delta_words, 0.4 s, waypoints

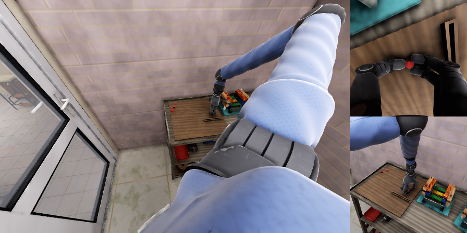R 330 719 781, 0 100 0, -25 0 -97, 9, tips 0 -18 158, 15 14 160, -15 13 160. Base. Head -46 44. Camera 735, 0 70 71, 100 0 0

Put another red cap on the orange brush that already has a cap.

R right 11 up 38 away 16 ccw 1 close 9t500503498i500496498m500496498 B500500500
